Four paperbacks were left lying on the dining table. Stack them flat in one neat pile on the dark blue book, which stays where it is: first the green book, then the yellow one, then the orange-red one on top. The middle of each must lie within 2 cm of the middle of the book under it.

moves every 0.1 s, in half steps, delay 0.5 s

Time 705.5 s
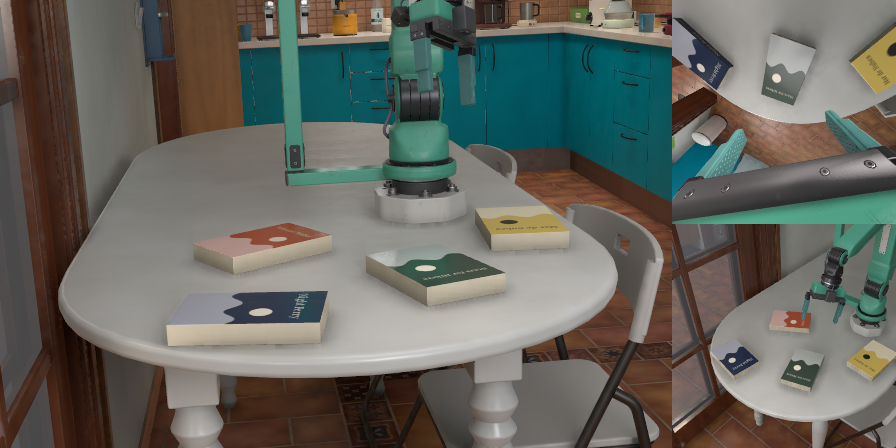C514 R537541595501594467559526577110

hold
R497516497503490503500
R494542492508476509500
R489580486515456516500
R484614477522436521500
R480640472528420521500
R479652471529412520500
R477656472529408517500
R477658472529406513500
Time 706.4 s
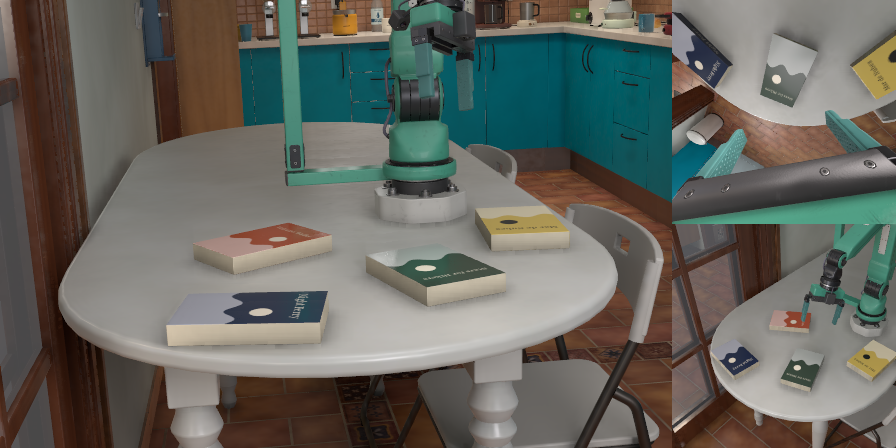C514 R537544594501595469553526581110

R479644474528412509500
R482624478524424504500
R487588484517444502500
R492552491
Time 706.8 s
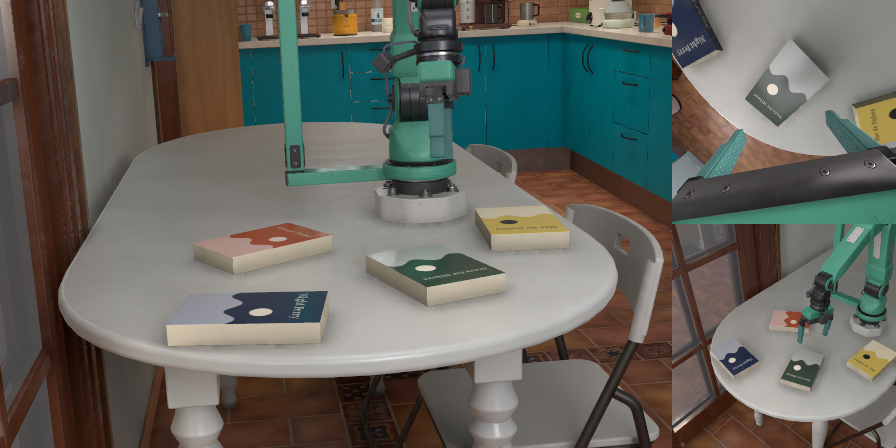C514 R534565590500599483513517598110

hold
hold
hold
hold
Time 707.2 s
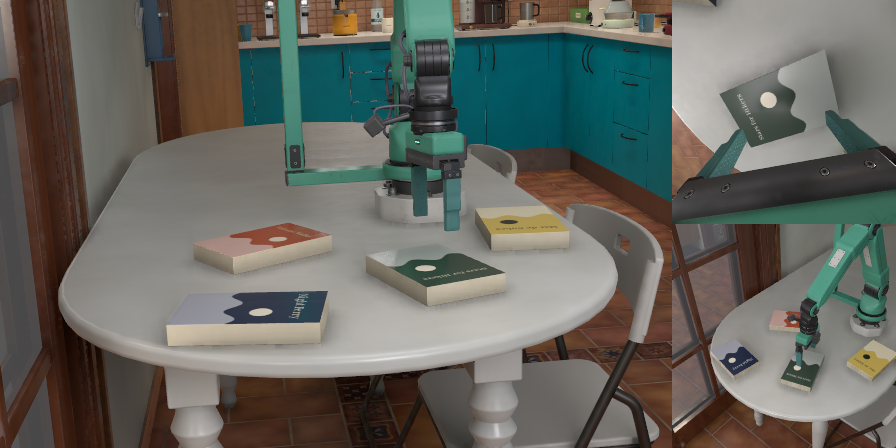C514 R531587586500600497469503595110

R500504500
R500518497
R499534496
R498542494
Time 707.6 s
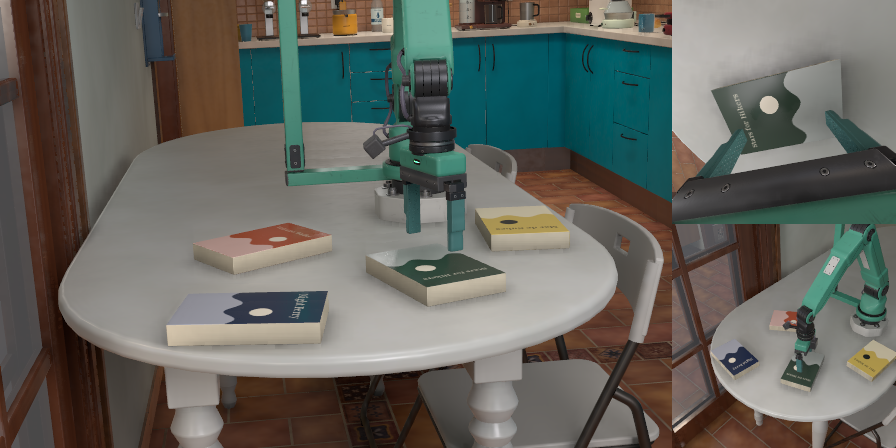C514 R530591585500600500459500591110

R499542496
R499536498
R500528500
R500522500
R500518497500498500500
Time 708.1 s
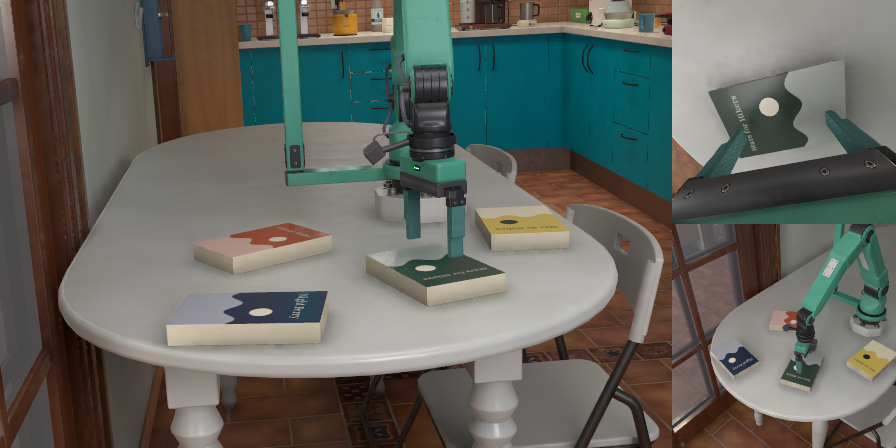C514 R530594585500600500459500591110

R498518488500490500500
R497518477500480500500
R493518459500464500500
R491520451500450500500
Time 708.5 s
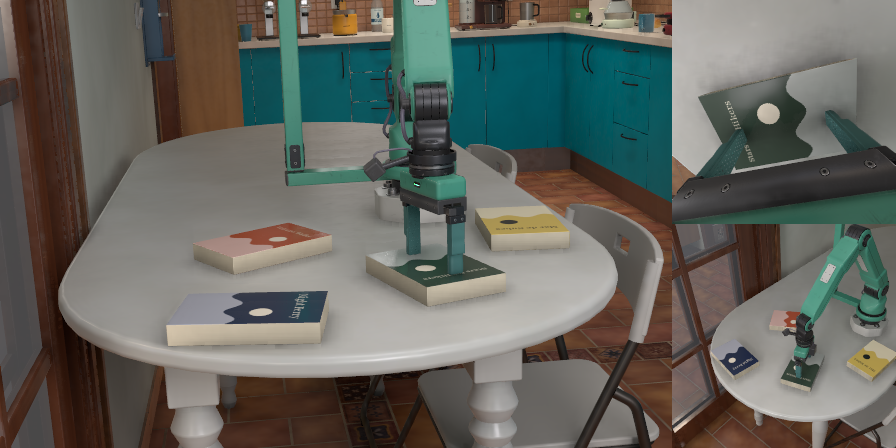C514 R530599585500600500459500591110

R489520439500438500500
R487520433500434500500
R486520432500430500500
R486522429500430500500
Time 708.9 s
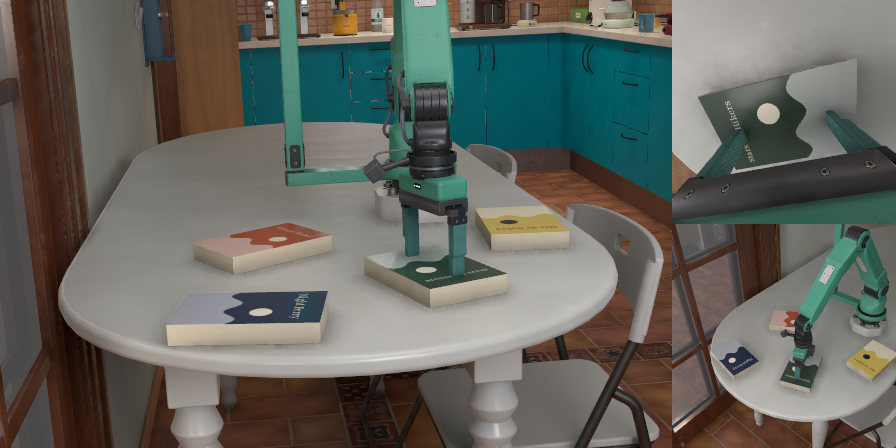C514 R530599582500600500454500589110

R486522429500430500500
R486522429500432500500
R487522430500430500500
R486524432500432500500
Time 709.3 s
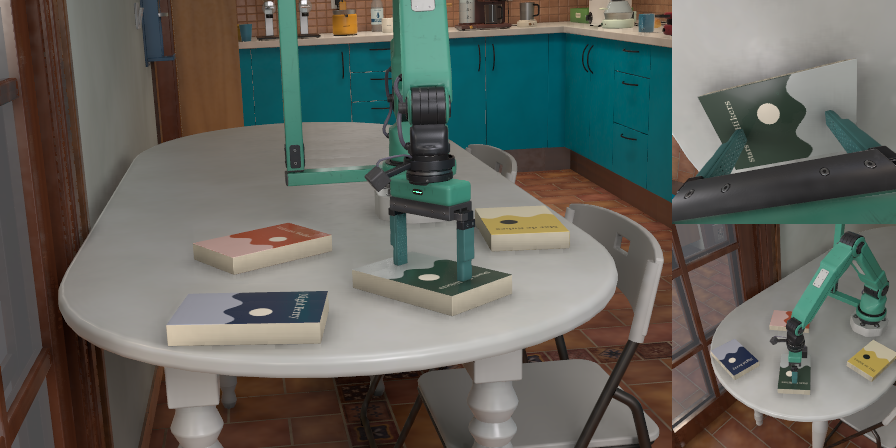C514 R528599573500600500430500571110

R488524440500438500500
R490522449500448500500
R494514467500464500500
R496502483
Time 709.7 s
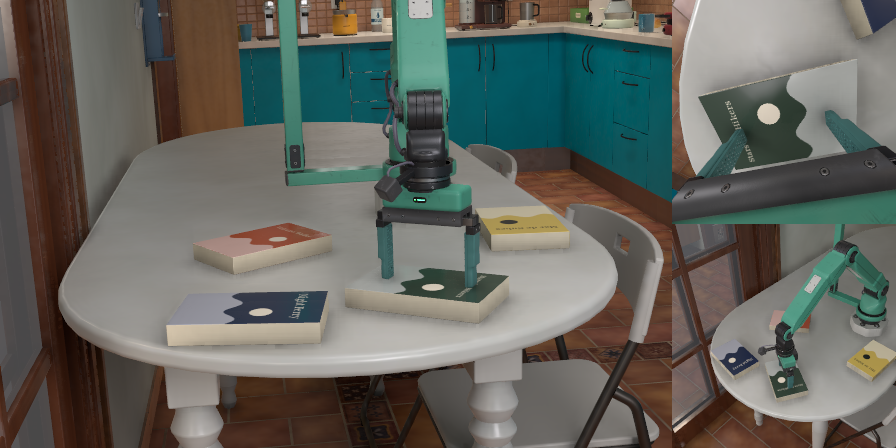C514 R526599560500600500407500538110

R499486493
R500472497500492500500
R500468497500478500500
R499474496502460499500
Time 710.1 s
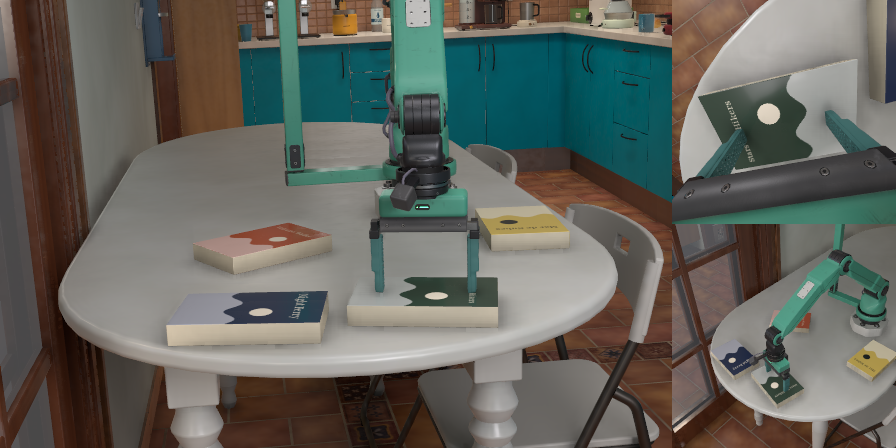C514 R524599552500600500401500513110

R499486493504432499500
R500492490506410498500
R500494487507396497500
R500492487506390495500
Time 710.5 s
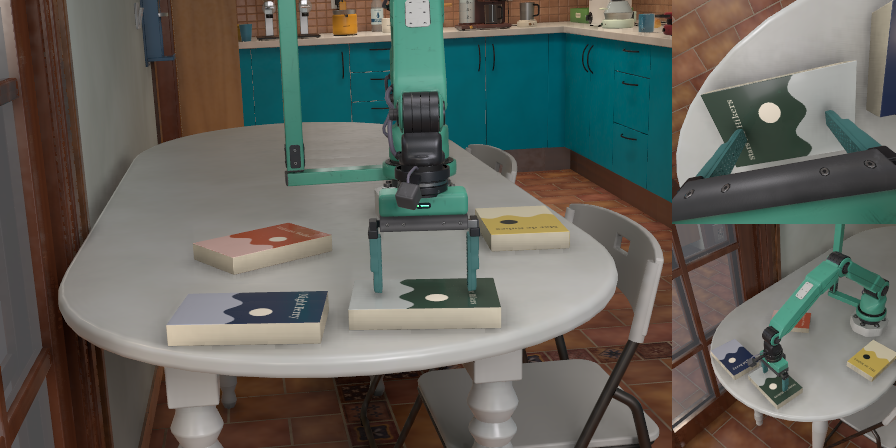C514 R524597551500600500400500506110

R500494487508386494500
R498494488507386492500
R498494488507386492500
R498494488505388491500
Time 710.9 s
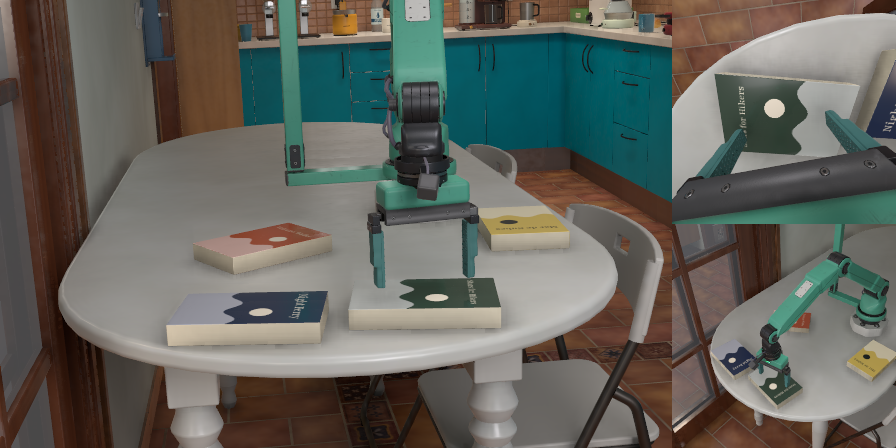C514 R524595550500600502404501471110

R498494488505400491500
R500494490504418492500
R499496493503446495500
hold
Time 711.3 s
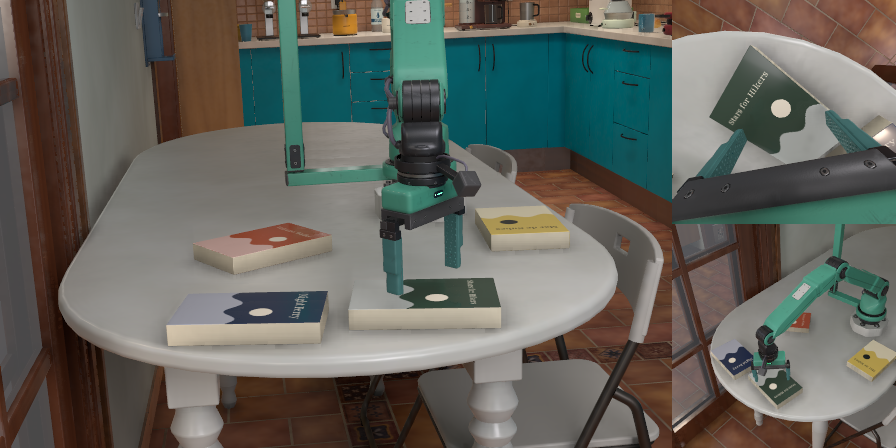C514 R523594548501600507437505422110

hold
hold
hold
hold
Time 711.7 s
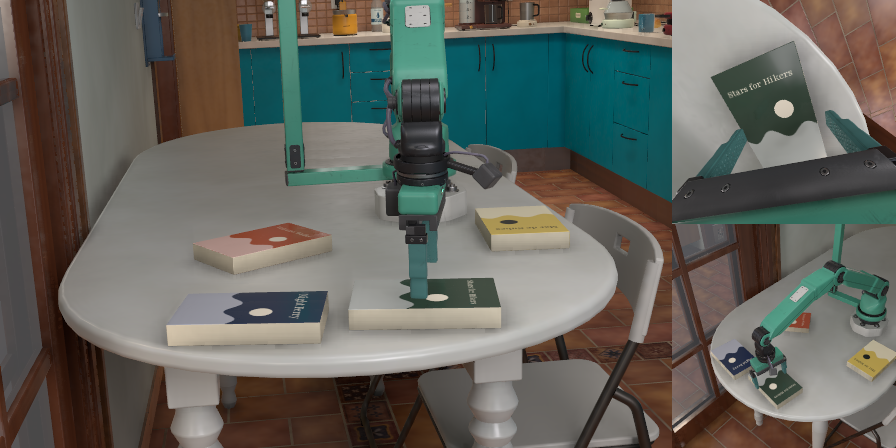C514 R523593546501600510487510401110

R500518500
R498534501500502500500
R500544503
R501542507
R501530517
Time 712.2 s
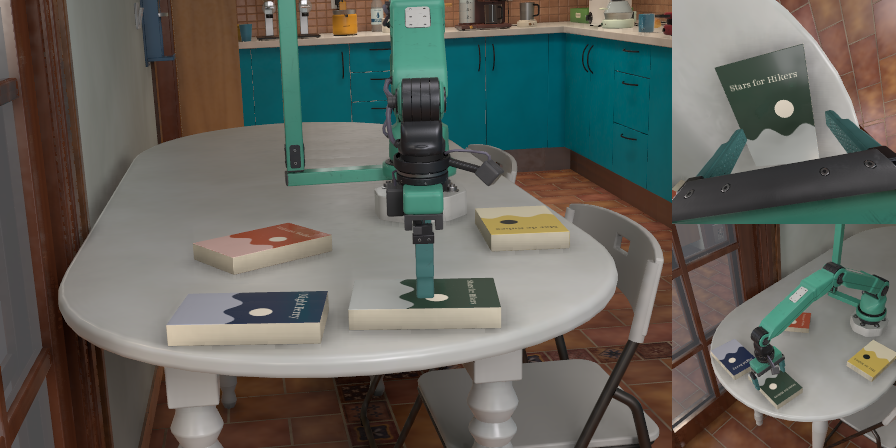C514 R523593546501599510492510401110

R502520524
R500516523
R501518514
R501522507
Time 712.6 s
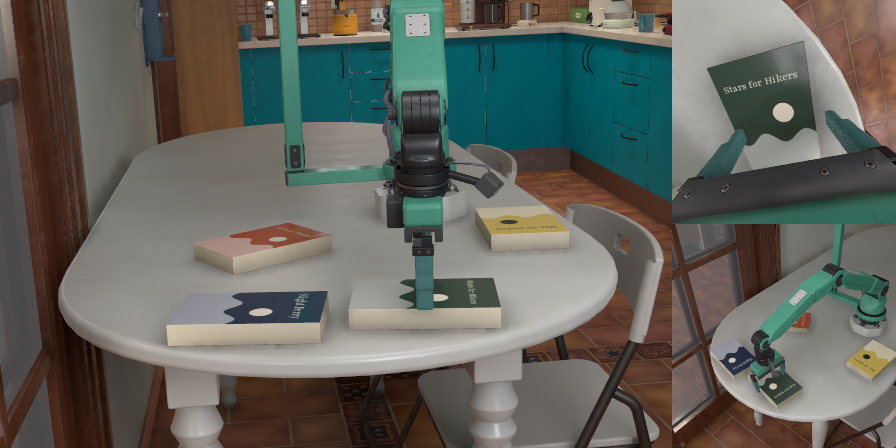C514 R523597546501599510492510401110

R501528504
R501530507
R502530509500500500494
R502528512
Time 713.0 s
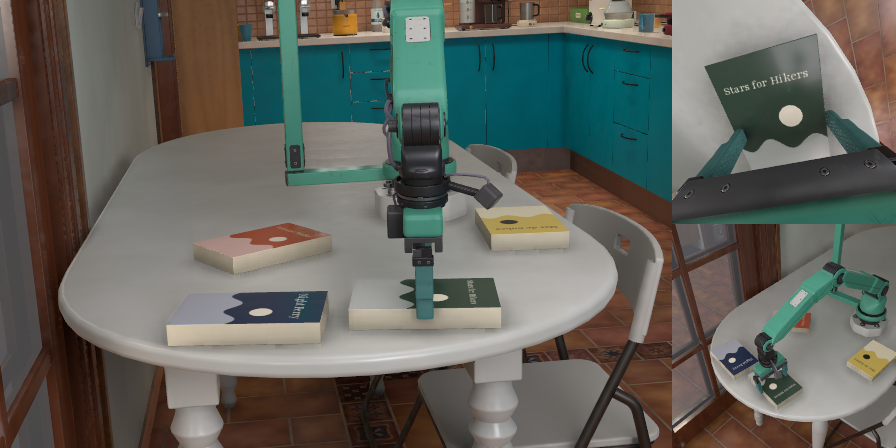C514 R523601549501599510491510401110

hold
R501528514
hold
R501526514496500501500
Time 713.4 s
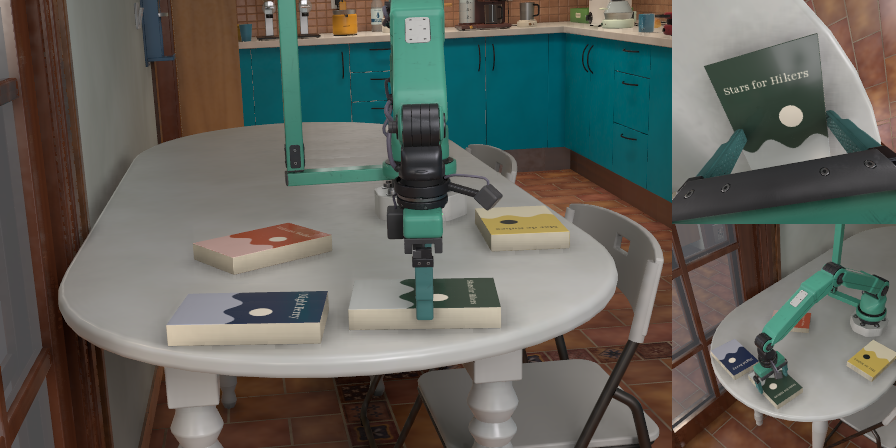C514 R523601549501599511491511401110

R501522514490500500500
R501518514483500501500
R501514514476500502504
R503508516468500502500
R502504519461500503500
R504502520456500502500
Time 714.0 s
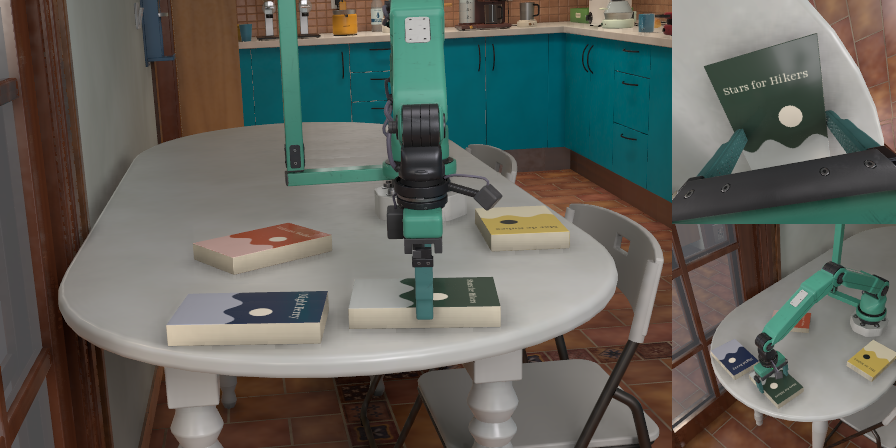C514 R523601550501599511491511401109

R503500523451500503500
R503498526448500503500
R503498529447500504500
R504500530447500504500
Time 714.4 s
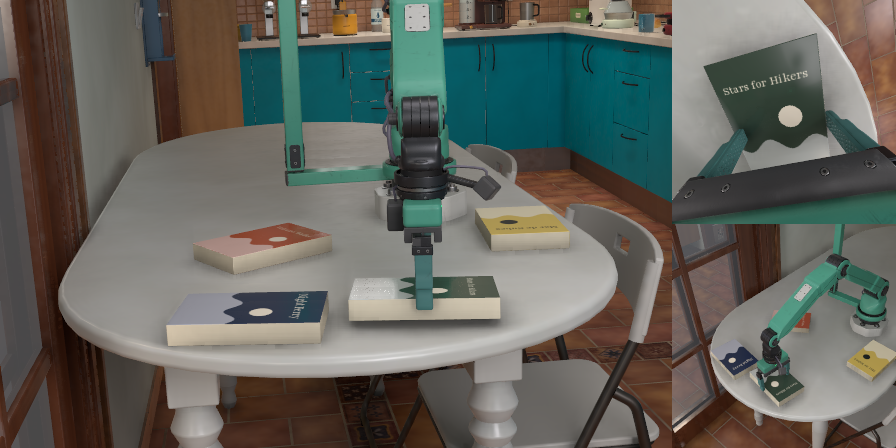C514 R523599551500600501491501400108

R504500533447500504500
R504502533447500504500
R505502535447500504500
R503504536447500504500
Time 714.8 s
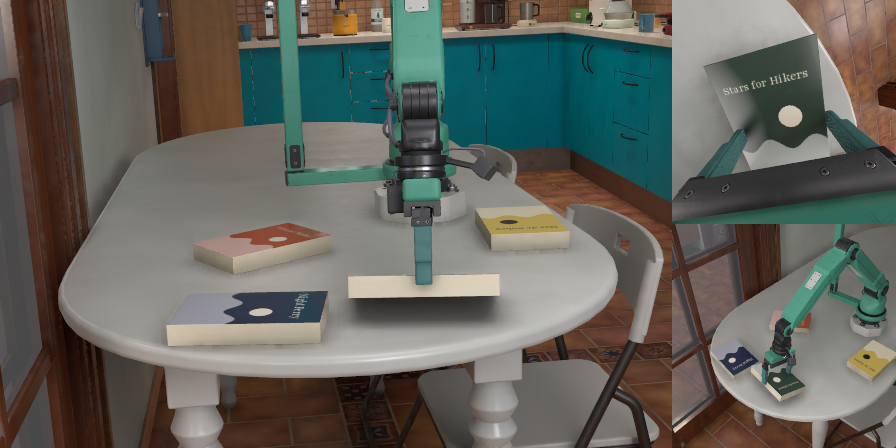C514 R524595553498597476492476403108

R505506537448500503500
R505508537450500505500
R505510537450500505500
R505512537451500503500
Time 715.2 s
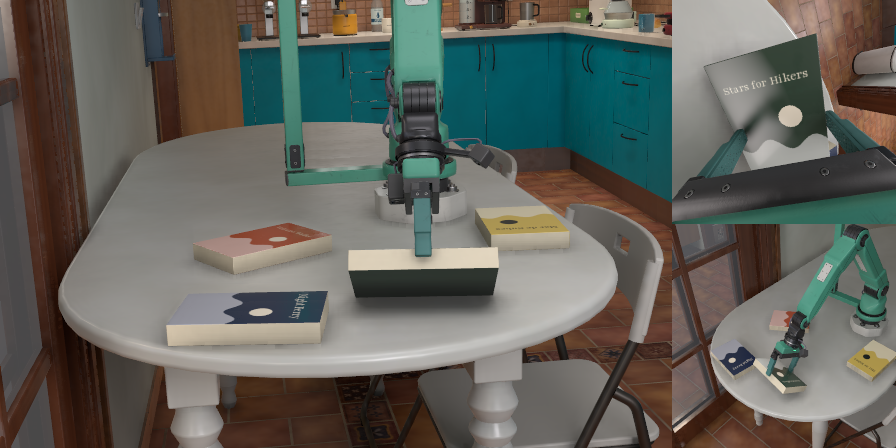C514 R524591557496586450493450414108

R505512537456500502500
R504508540478500502500
R505502545504500499500
R506500549533500496500
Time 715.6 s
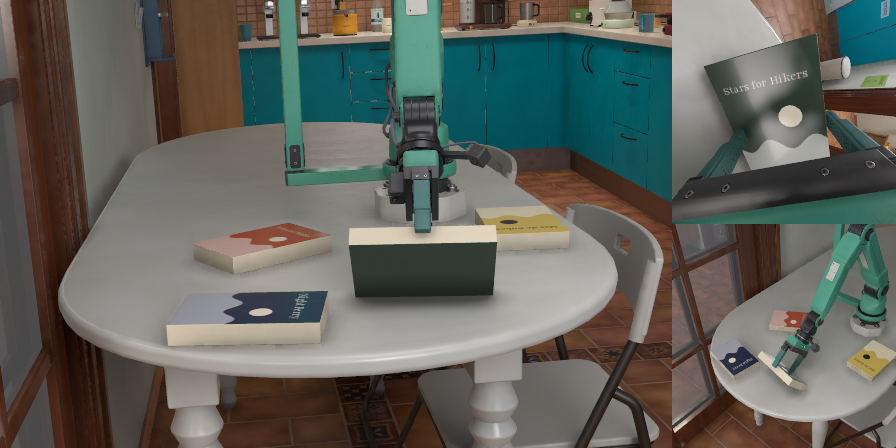C514 R524589562494568427494427432108

R506496552549500497500
R506494552557500495500
R504492553563500495500
R506490555565500494500
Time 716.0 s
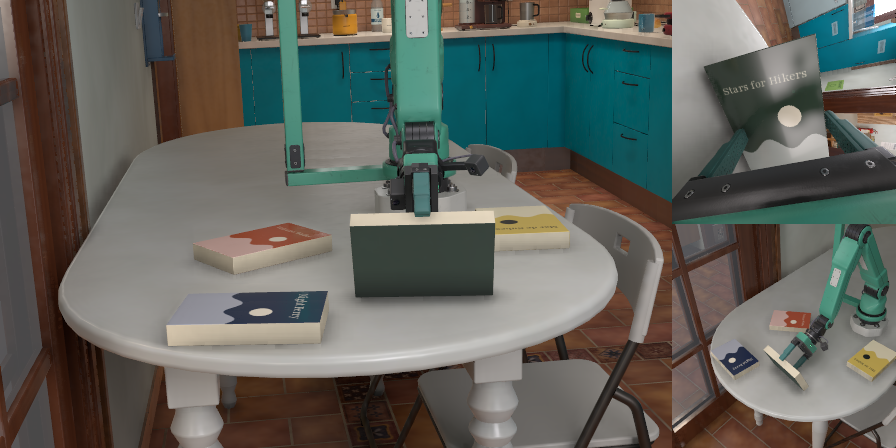C514 R525587566493549413496413451106

R506488555566500496500
R505486550566500496500
R505484545566500496500
R505482537565500494500
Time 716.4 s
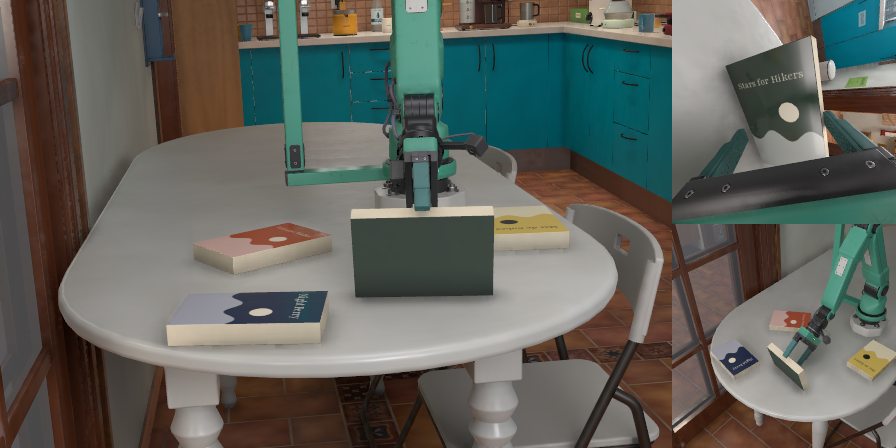C514 R525584574494569427494427432105

R504478530565500494500
R501470514563500495510
R501464494559500496500
R497464461549500497500
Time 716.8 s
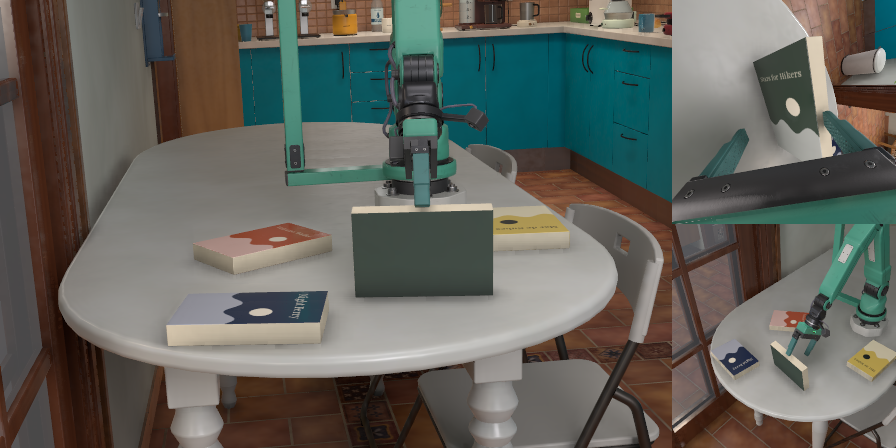C514 R526581580496586449493449414104

R495468437537500498494
R496480444524500498500
R497490464
hold
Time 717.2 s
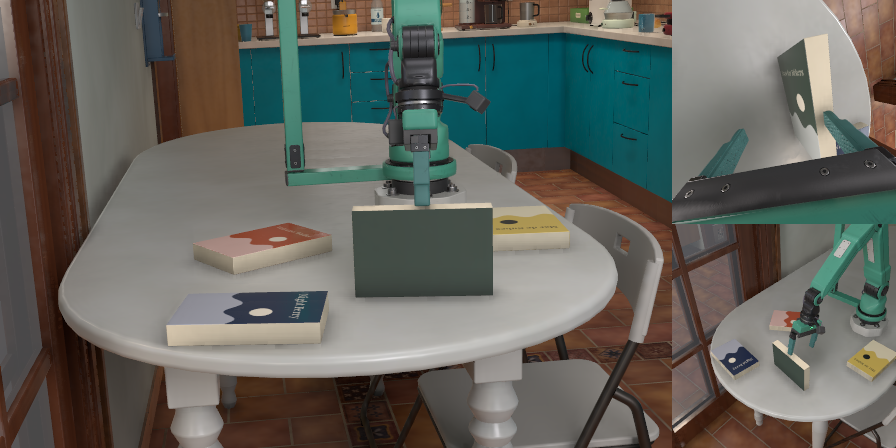C514 R526578584498598479492479403110

hold
hold
hold
hold
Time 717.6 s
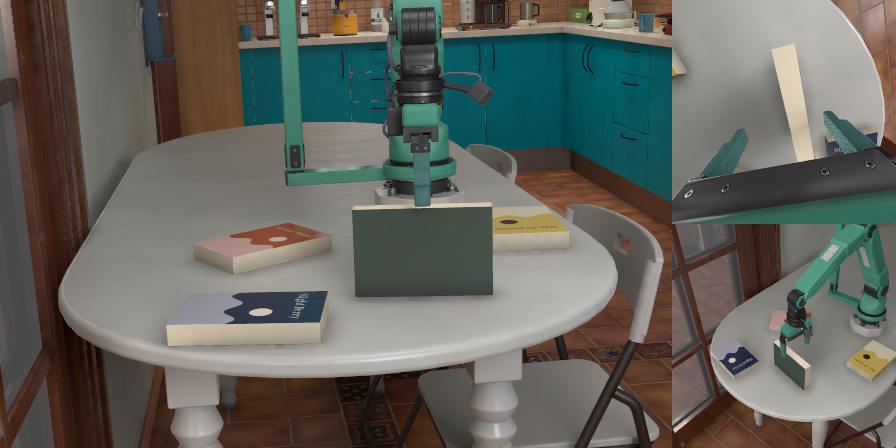C514 R526573576500600499492499400104

hold
hold
hold
R499512486500500500481
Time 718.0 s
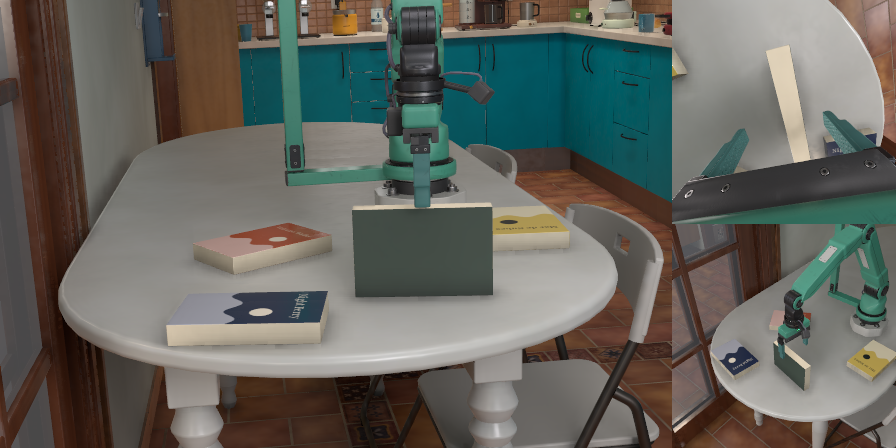C514 R526573575500600500492500400104

R499524473500500500468
R499542473
R499552483500500500481
R499546493
R500534497500500500460
R500518500500500500460
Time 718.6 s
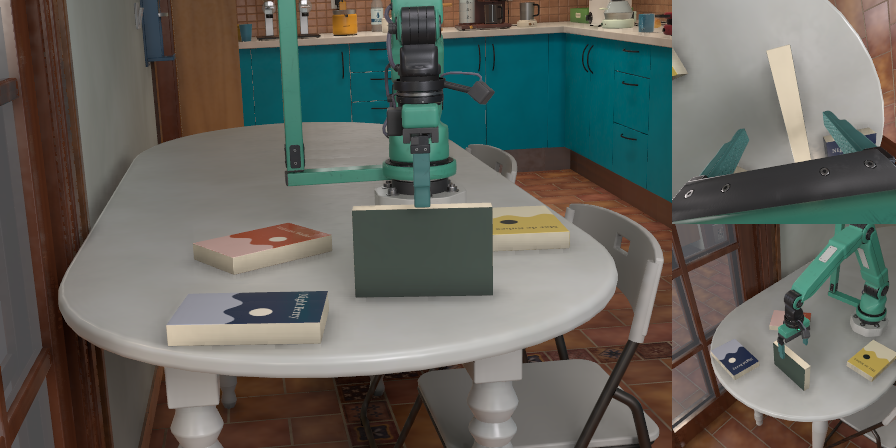C514 R526573575500600500492500400104

R500510500500500500460
R500504500500500500472
hold
R500502500500500500500
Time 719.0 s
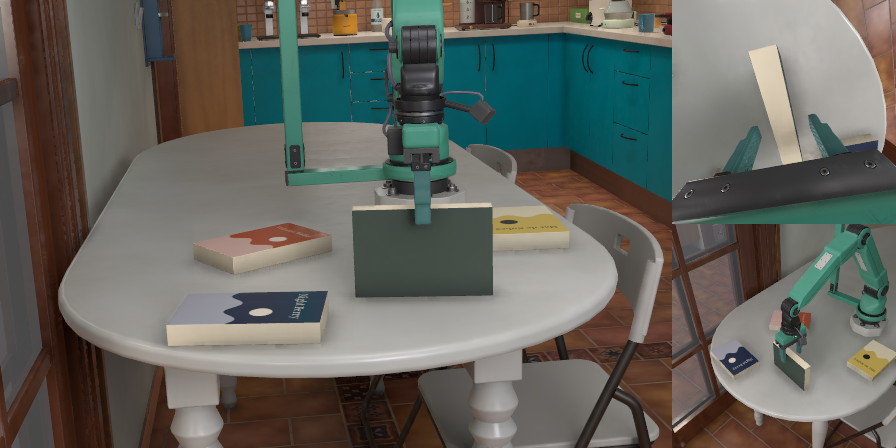C514 R525580571500600500492500400066

R500502500500502500500
R500500500500514500500
R500500500500530500500
R501502502500552500500
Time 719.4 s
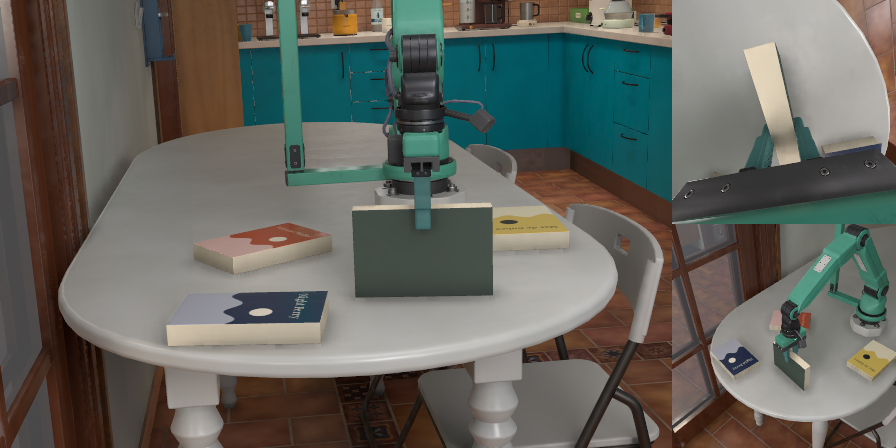C514 R525582571500600500491500400028

R500504500497568500500
R499504498486580499500
R499502498475586497500
R499502498468590495500
R502502499470590491500
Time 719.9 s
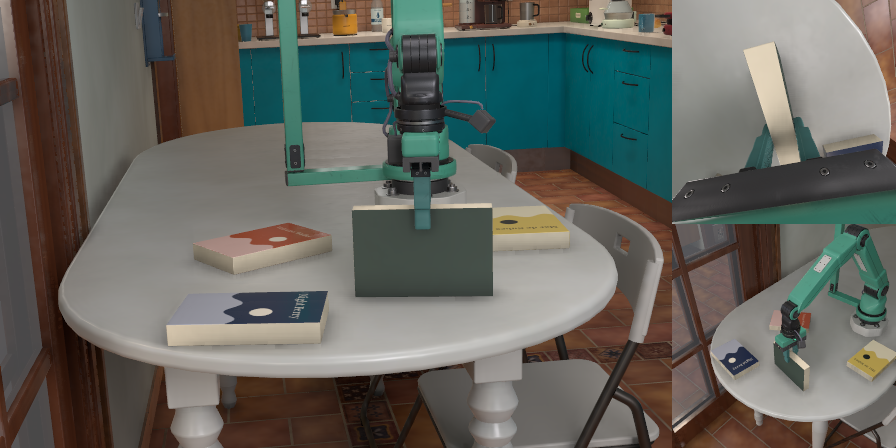C514 R525582571500600500486500401028

R502502499473590489500
R504502499476590483500
R506502498478590482500
R506502498478588479500
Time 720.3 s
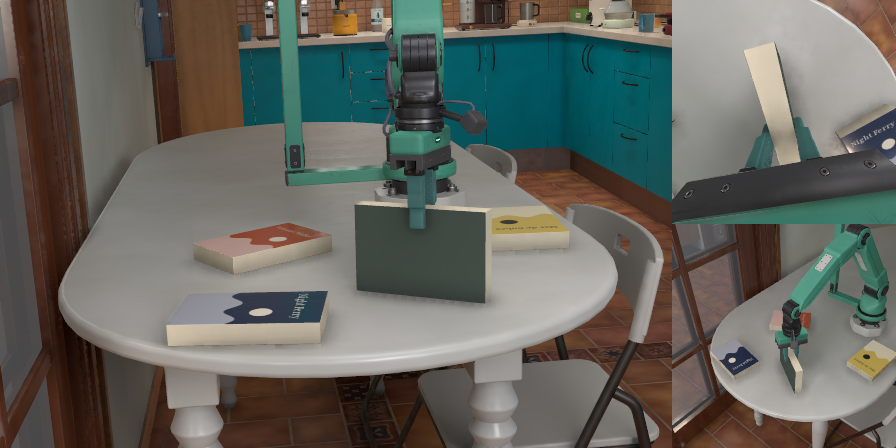C514 R525582571499600492446493416028

R507502497475588476500
R507502497476586473500
R502502496480586472500
R503496497485582471500
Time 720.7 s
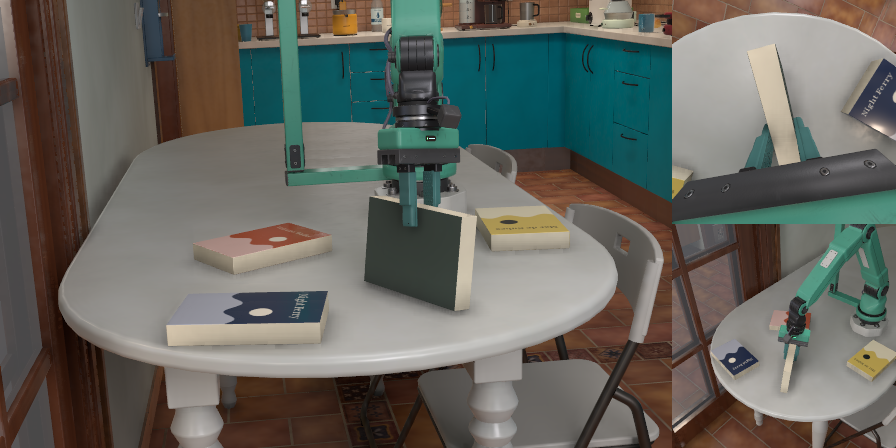C514 R524582571498598480417487446028

R497468497484570474500
R493440495481556479500
R473424486469554481500
R448430478460560479500
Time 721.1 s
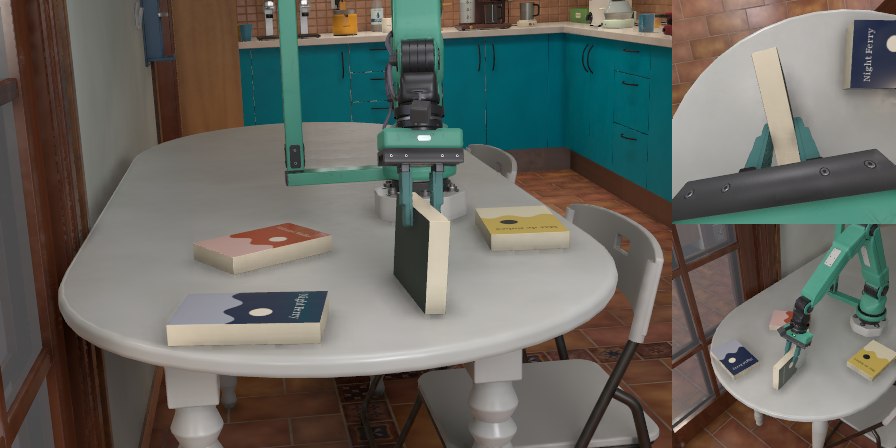C514 R525582570498595469401494490028

R424456469451568475500
R407480465447572473500
R393500463445572470500
R387512463444570468500
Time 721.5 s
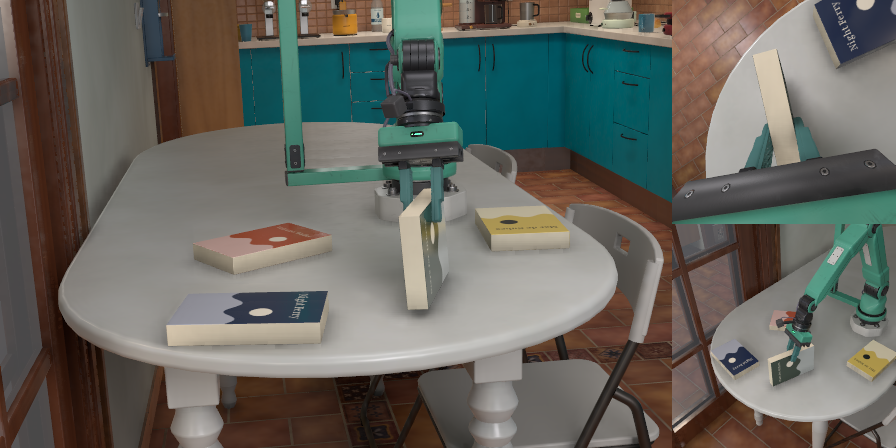C514 R525579570497592462405509529028

R382520462442568467500
R379524462440566464500
R375526463437562464500
R373528464433560462500
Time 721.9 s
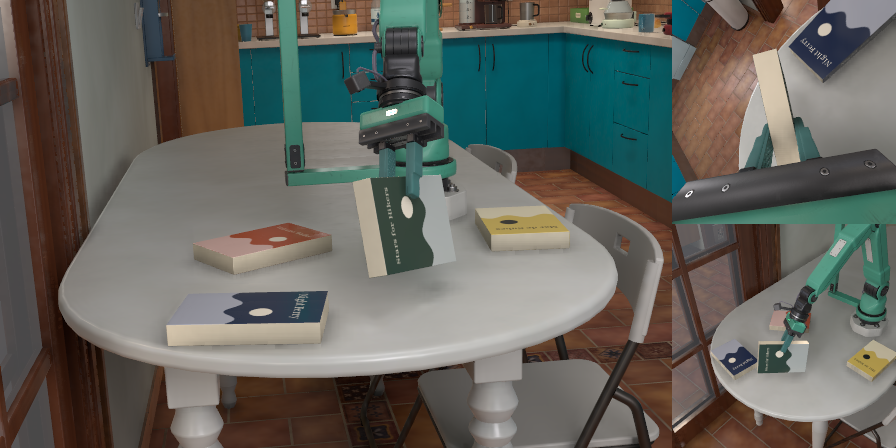C514 R516571566492582443421529554028

R372534462430554461500
R373542464430550461500
R387544468435540465500
R406540476446530472500
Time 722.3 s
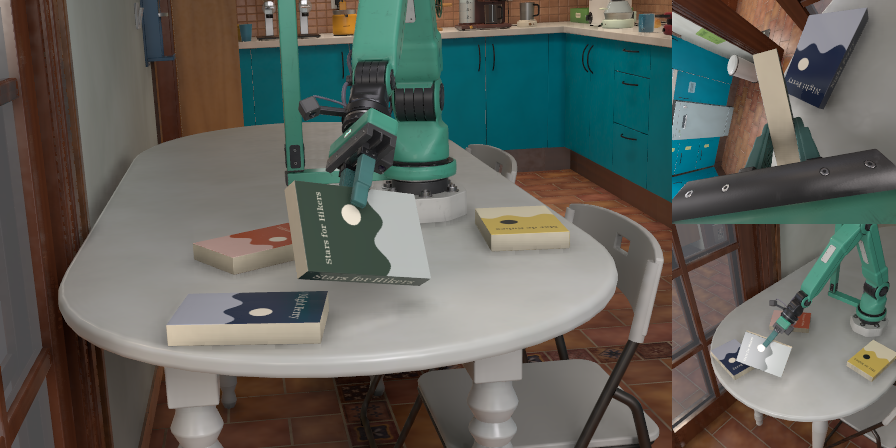C514 R498573560480564426452559565028

R438526484462520482500
R465514492
hold
hold
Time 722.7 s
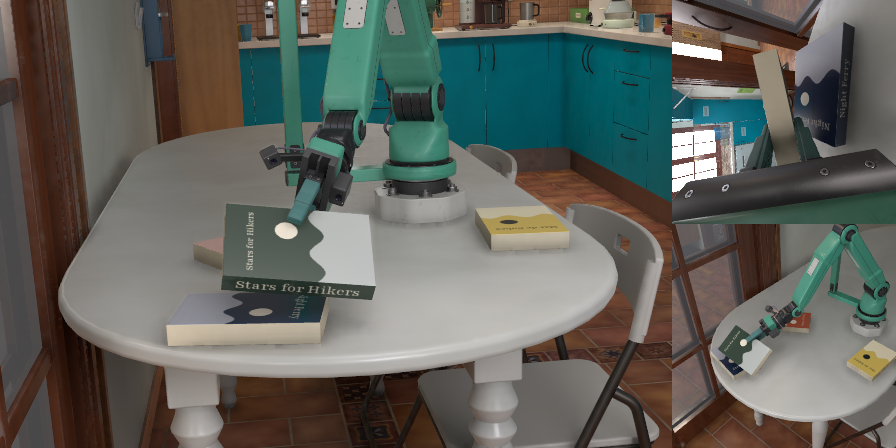C514 R479578554466541415485586548028

hold
hold
R498516501
R497530503
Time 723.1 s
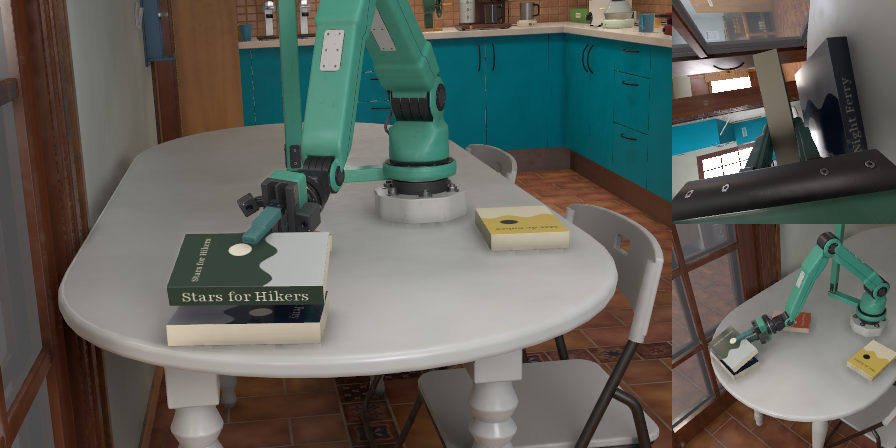C514 R467583551459526413501596528028

R497536503
R498530501498500501522
R498520501
hold
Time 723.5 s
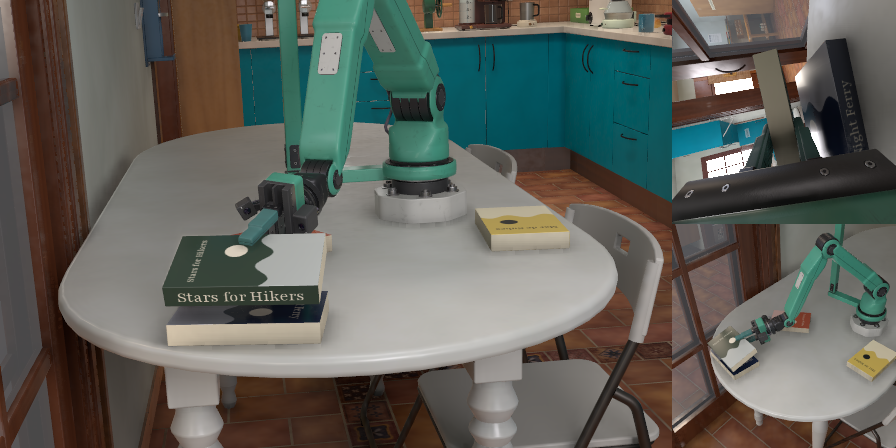C514 R466584551458525413502596526028

hold
R500502500503500497500
R499502496522498495500
R500504490543494493500
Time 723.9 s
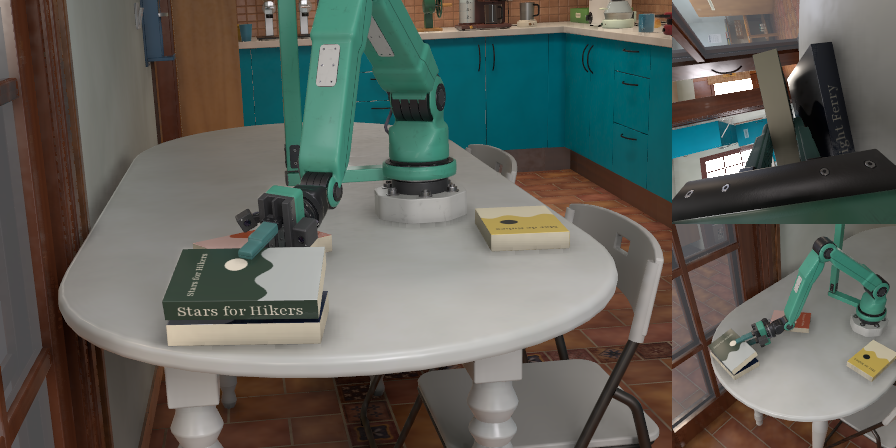C514 R466589551458525413502596526031

R500506490561492492500
R501508494569490490500
R501508507559490491500
R502504522
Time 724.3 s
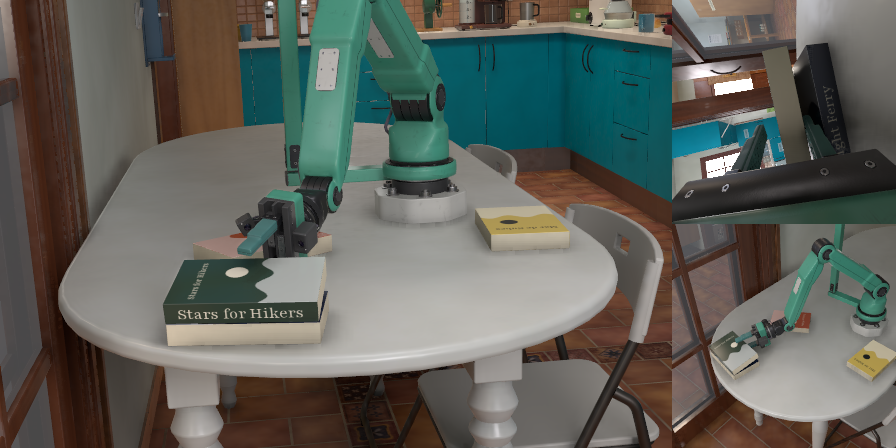C514 R466590551458525413502596527050

R504502533520498496500
R504500540
R505500545503502500500
R505500550
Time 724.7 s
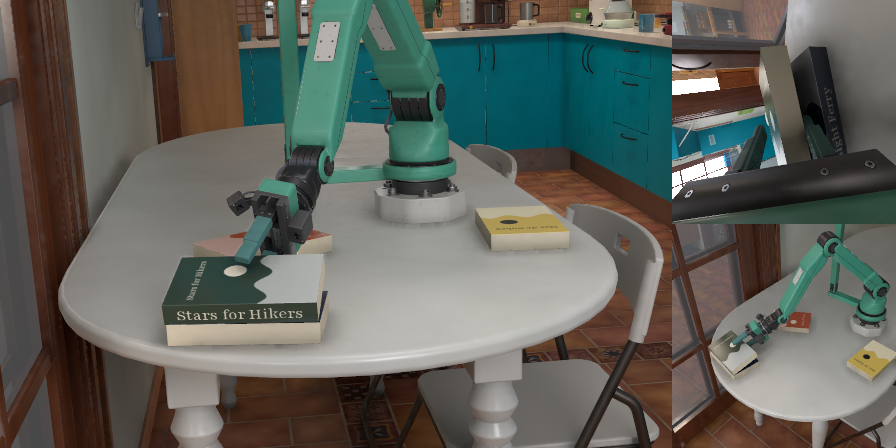C514 R465591549463551423504584554050

R502498544
hold
hold
R499502506500500500500
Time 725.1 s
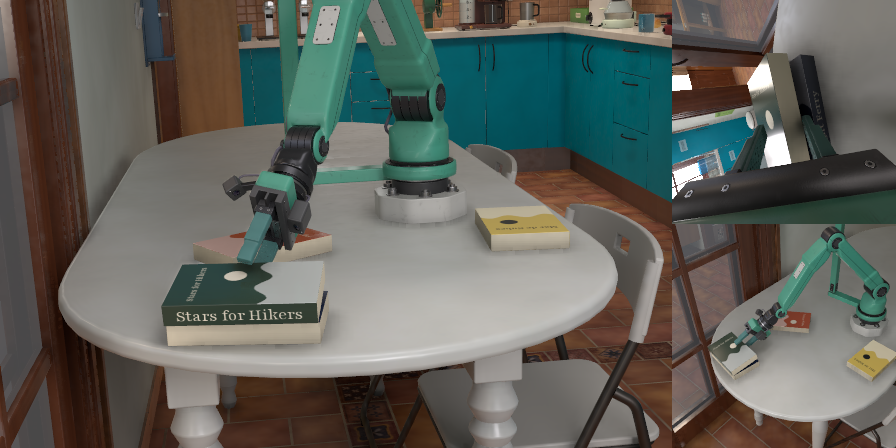C514 R466591554465561429505577564050

hold
hold
R501496502502500499500
R504474515509500495500
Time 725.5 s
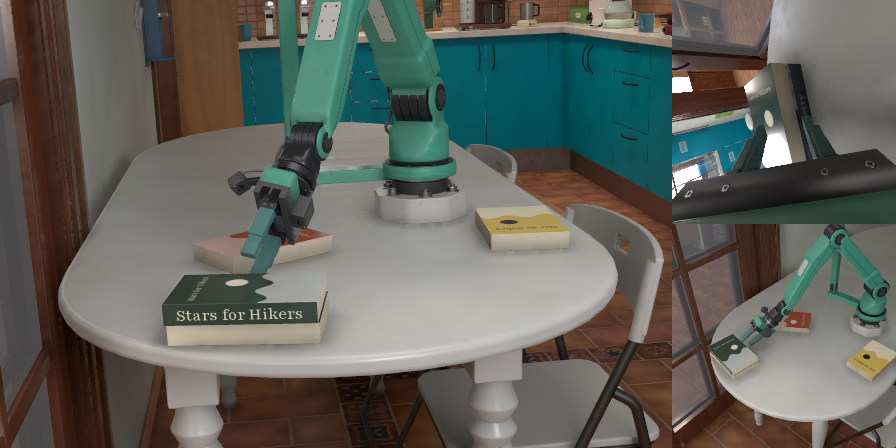C514 R466591560464561430505577564050

R514450530517502489506
R550434552524504478500
R594434568529504469540
R637450574531506462540
R663472577530506460533
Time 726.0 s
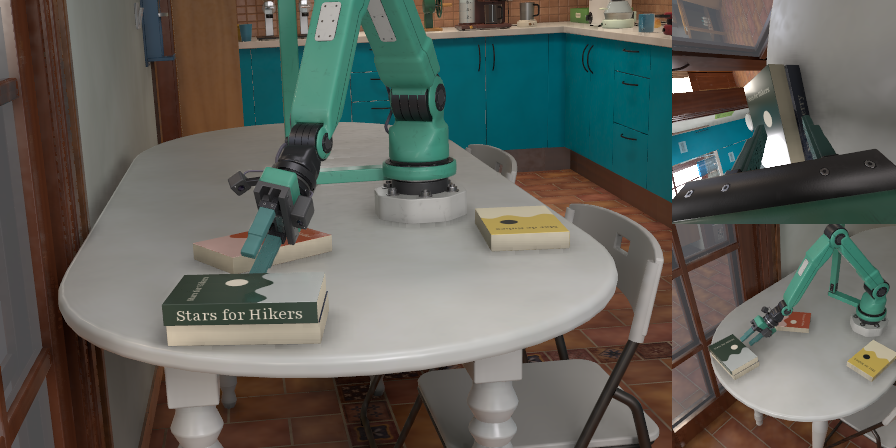C514 R466591561464561430505576564050

R678490574530504460500
R684500575529504463500
R685506579530502468500
R683508586529502472500
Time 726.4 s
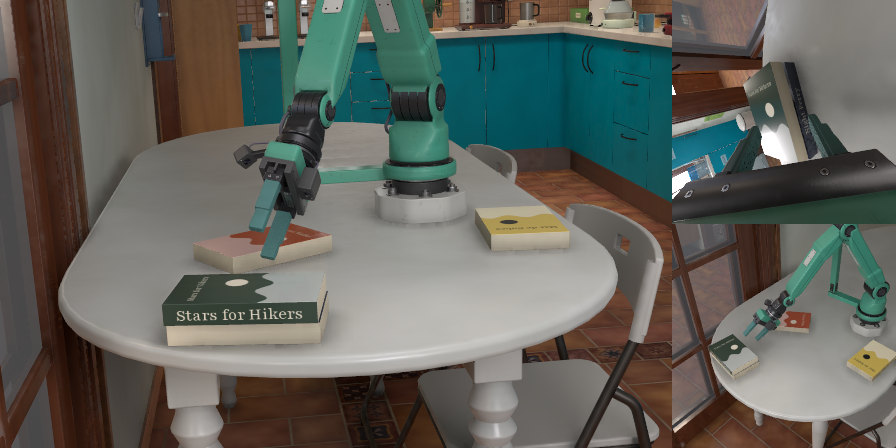C514 R472583567469571437513569571077

R679510594530498476500
R676512602529496479500
R670512612530492483500
R665514618531490488500
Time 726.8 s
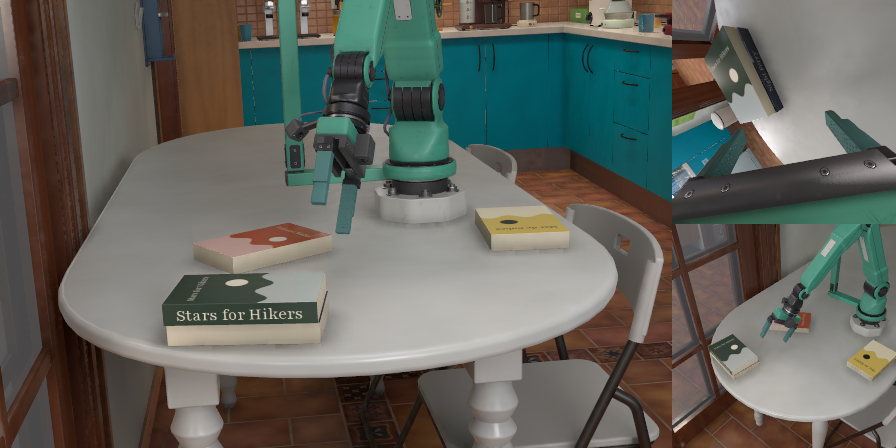C514 R501579580485586451528551581110

R660514625529486492500
R656516629529482495500
R652516634529476497500
R651518635528472503500
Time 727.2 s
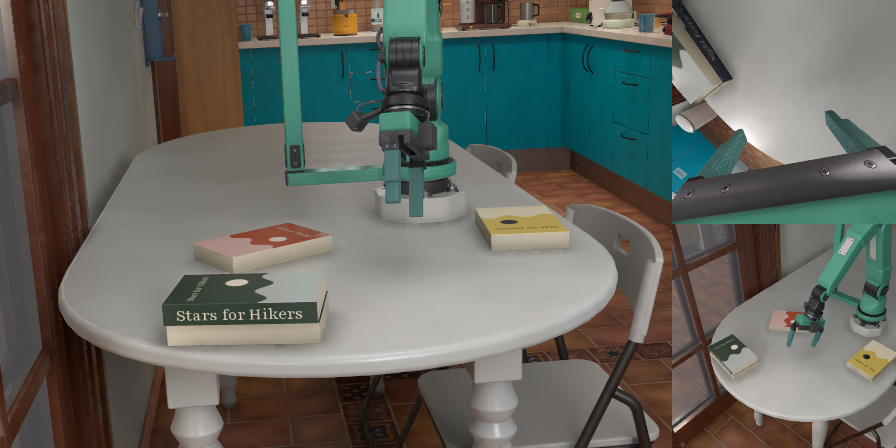C514 R524581592496593463533536587110

R648524635528468506500
R643532632525466508500
R623540617520468509500
R597542594515472509500
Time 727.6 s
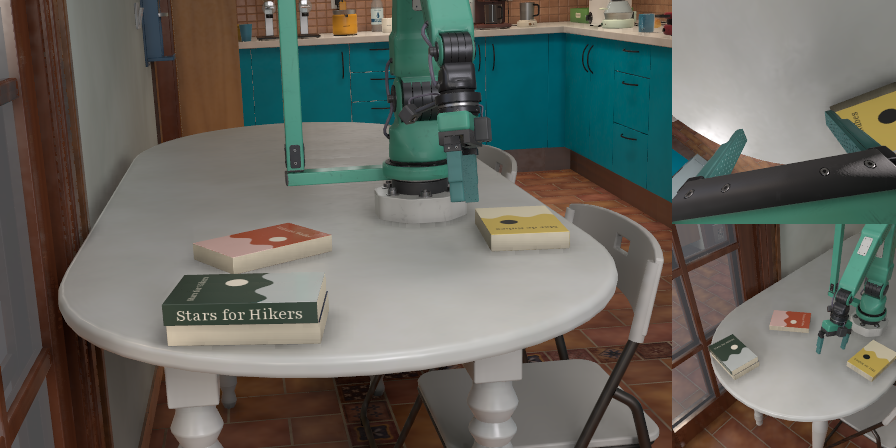C514 R547582610503597478529520594110

R563532562
R535520534505490503500
hold
hold
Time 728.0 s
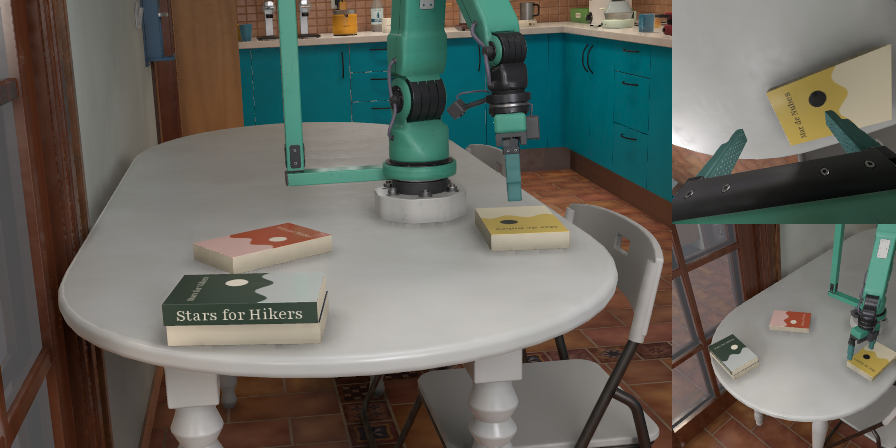C514 R569586630504600493514507599110

hold
hold
R500518500
R500534500
